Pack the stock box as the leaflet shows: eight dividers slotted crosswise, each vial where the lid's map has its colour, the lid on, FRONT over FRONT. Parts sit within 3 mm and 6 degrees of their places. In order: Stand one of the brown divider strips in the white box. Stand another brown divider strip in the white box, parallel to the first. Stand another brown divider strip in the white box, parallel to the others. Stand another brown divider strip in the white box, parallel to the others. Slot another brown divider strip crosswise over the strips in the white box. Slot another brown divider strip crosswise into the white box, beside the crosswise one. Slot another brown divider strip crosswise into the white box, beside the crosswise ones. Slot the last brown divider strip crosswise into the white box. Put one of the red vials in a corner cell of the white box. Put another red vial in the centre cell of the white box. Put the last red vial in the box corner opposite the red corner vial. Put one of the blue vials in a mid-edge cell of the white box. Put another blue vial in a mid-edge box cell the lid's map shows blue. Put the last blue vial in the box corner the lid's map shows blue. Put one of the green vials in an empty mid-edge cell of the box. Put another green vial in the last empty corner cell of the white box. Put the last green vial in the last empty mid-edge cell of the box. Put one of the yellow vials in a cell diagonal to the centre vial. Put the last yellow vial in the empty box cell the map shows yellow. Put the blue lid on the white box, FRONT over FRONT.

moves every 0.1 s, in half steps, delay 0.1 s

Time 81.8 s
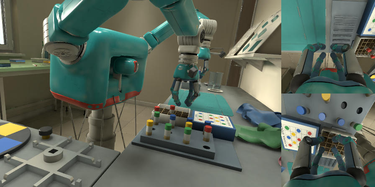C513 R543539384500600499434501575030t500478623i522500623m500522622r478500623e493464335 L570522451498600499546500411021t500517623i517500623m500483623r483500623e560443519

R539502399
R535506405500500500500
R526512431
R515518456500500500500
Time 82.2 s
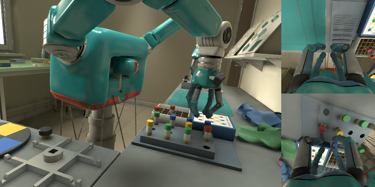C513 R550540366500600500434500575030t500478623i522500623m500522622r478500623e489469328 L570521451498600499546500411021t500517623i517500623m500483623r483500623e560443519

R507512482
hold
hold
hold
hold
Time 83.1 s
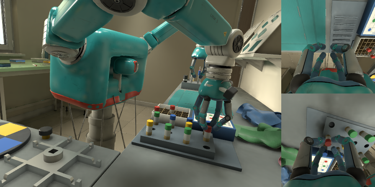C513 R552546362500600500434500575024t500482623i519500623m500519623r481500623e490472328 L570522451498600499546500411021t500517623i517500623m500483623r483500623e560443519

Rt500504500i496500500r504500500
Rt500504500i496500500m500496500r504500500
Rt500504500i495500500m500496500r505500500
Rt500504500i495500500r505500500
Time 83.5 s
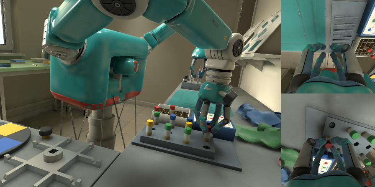C513 R552547362500600501434499575016t500486623i515500623m500516623r486500623e491473328 L570521451498600499546500411021t500517623i517500623m500483623r483500623e560443519

R498498500t500499500i499500500m500499500r501500500
R498494500t500505497i492500496m500492496r508500496
R498478500t500510494i485500491m500485492r515500491e500484506
R498454500t500513493i480500488m500481489r519500488
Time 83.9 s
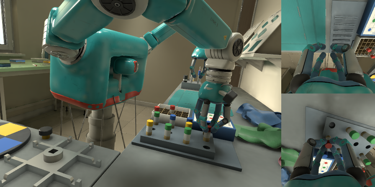C513 R552544362500600501434499575013t500488622i513500623m500514622r487500623e490472328 L570522451498600499546501411021t500517623i517500623m500483623r483500623e560443519

R500428500i481500489
R498414504
R497428524r517500490
R497452548
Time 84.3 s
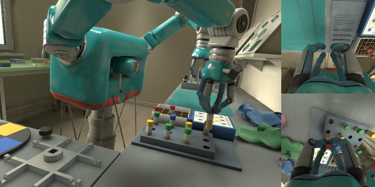C513 R552530365500600501434499575012t500488622i513500623m500514622r488500622e488465329 L570521451498600499546500411021t500517623i517500623m500483623r483500623e560443519

R496476576e525478535
R495490598e535480547
R495496608e540486553
R495498610e542490557
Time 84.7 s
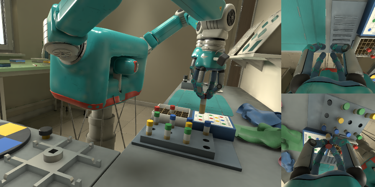C513 R551528386499600501434499575012t500489622i513500623m500514622r488500622e495461338 L570522451498600499546501411021t500517623i517500623m500483623r483500623e560443519

R495498610e540490561
R495498608e540494565
R495502600e536498563
R495506586e530500557
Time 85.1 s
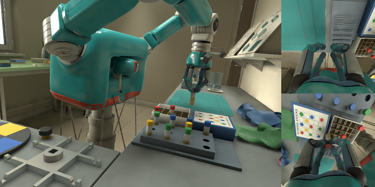C513 R550529408499600501434499575012t500489622i513500623m500514622r488500622e503460352 L570521451498600499546500411021t500517623i517500623m500483623r483500623e560443519

R496520552e521506537
R497528520
R498520504
R498506500
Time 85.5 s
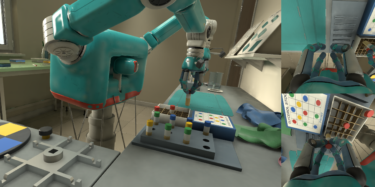C513 R550533413499600501434499575012t500489622i513500623m500514622r488500622e506461357 L570522451498600499546501411021t500517623i517500623m500483623r483500623e560443519

hold
hold
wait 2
R500508500500500502500
R500518500500500506500
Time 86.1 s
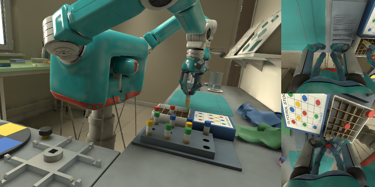C513 R550534413499600501434498575012t500489622i513500623m500514622r488500622e507462357 L570521451498600499546500411021t500517623i517500623m500483623r483500623e560443519

R500526500
R500528500t500510494i481501488r517501490
R498534500
R498536500
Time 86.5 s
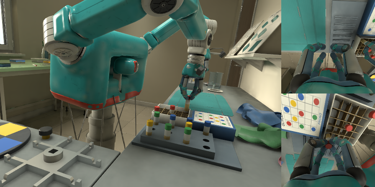C513 R550540412497600501434497575012t500489622i513500622m500514622r488500622e509466357 L570521451498600499546500411021t500517623i517500623m500483623r483500623e560443519

R498532502i482501489m501481489r517501490
R498524502
R498514502i482501489m501481489r517501490
Ri482501489m501481489r517501490
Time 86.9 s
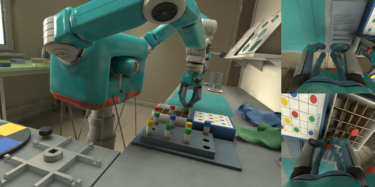C513 R550547413497600501434497575012t500489622i513500622m500514622r488500622e510470357 L570521451498600499546500411021t500517623i517500623m500483623r483500623e560443519

Ri482501489m501481489r517501490
Ri481501489m501481489r517501490
Rt500508496i486501492m501486492r513501493
Rt500503499i495500498m500495498r505500498
R500500500t500499500i501500500m500501500r499500500
Rt500498500i502500500m500502500r498500500e500494506
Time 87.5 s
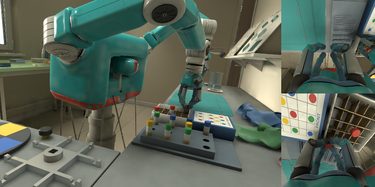C513 R550547413497600501434497575015t500487622i515500623m500516623r486500623e510470357 L570521451498600499546500411021t500517623i517500623m500483623r483500623e560443519

R498500500t500497500i503500500m500503500r497500500
Rt500496500i504500500m500504500r496500500
Rt500493500i506500500m500506500r493500500
R498494502m500504500
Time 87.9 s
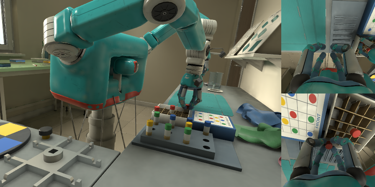C513 R550547412497600501434497575025t500482622i519500623m500521623r481500622e510469358 L570521451498600499546500411021t500517623i517500623m500483623r483500623e560443519

R498488502t500495500
R498474500t500497501
R500462496r499500501
R503460480
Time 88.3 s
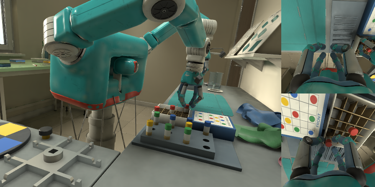C513 R550542412497600501434497575031t500478623i522500623m500522623r478500623e509467357 L570521451498600499546500411021t500517623i517500623m500483623r483500623e560443519

R503466458i501500500
R506480430
R509494410498500498500e470500443
R509502400e468502443
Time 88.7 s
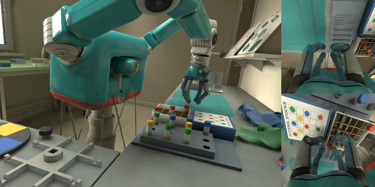C513 R552539398497600501434498575031t500478623i522500623m500522623r478500623e504466348 L570521451498600499546500411021t500517623i517500623m500483623r483500623e560443519

R509502400500500498500e466506443
R511504400500500498500e468512447
R509506408e469512455
R506512434
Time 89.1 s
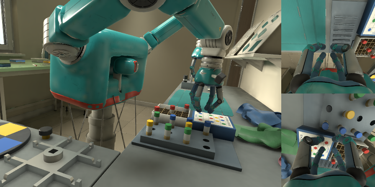C513 R554540375499600501434499575031t500478623i522500623m500522623r478500623e497468337 L570522451498600499546501411021t500517623i517500623m500483623r483500623e560443519

R503516462
R500512484500500498500
hold
hold
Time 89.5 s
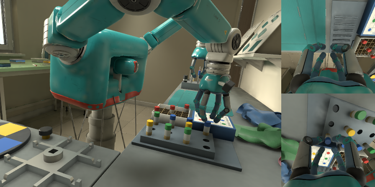C513 R555543372499600501434499575031t500478623i522500623m500522623r478500623e495470334 L570521451498600499546500411021t500517623i517500623m500483623r483500623e560443519

hold
R500508502498500500500t500505500i496500501m500496501r506500500
R500518502
R500520502t500505500i495500500m500496500r506500500
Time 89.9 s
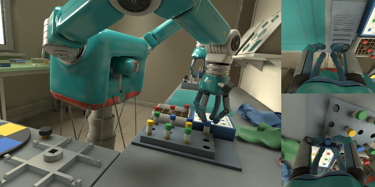C513 R555545372499600500434500575025t500481623i520500624m500520624r482500624e496471334 L570521451498600499546500411021t500517623i517500623m500483623r483500623e560443519

R500512500t500505500i494500500m500494500r506500500
R498506500t500505500i494500500m500494500r506500500
Rt500505500i494500500m500494500r506500500
Rt500505499r502500499
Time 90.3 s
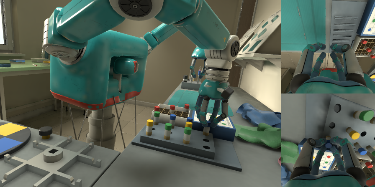C513 R555547372499600500434500575015t500486624i515500625m500515624r487500625e497472334 L570521451498600499546500411021t500517623i517500623m500483623r483500623e560443519

Rt500504498i493500496m500494497r507500496
Rt500508495i485500492m500486492r515500492
R498494500t500513492i479500487m500479487r521500487
R500474502
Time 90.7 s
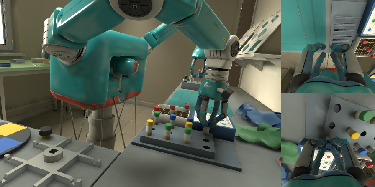C513 R555547372499600500434499575012t500488623i514500624m500514623r488500623e497472334 L570522451498600499546500411021t500517623i517500623m500483623r483500623e560443519

R500450504i479500487
R496430510e490464508
R491420524e490456514
R480444557e501466522
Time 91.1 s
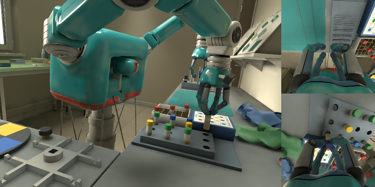C513 R554532376500600500434500575012t500488622i514500623m500514623r489500623e495465336 L570521451498600499546501411021t500517623i517500623m500483623r483500623e560443519

R471476589e515476532
R467494605e523480543
R469498603e525484547
R474506577e521492537
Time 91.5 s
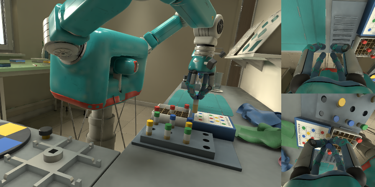C513 R548532395499600500434500575012t500488622i514500623m500514623r489500623e499460344 L570522451498600499546501411021t500517623i517500623m500483623r483500623e560443519

R483510550
R491508524
hold
hold
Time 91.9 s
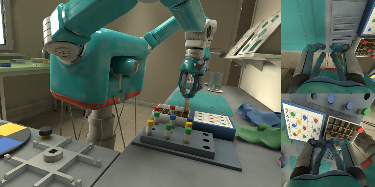C513 R546533401499600500434500575012t500488622i514500623m500514623r489500623e501460348 L570521451498600499546500411021t500517623i517500623m500483623r483500623e560443519

hold
R500506502500500502500
R500516504500500506500
R500524502t500511494i479501488r519501489
R500528500
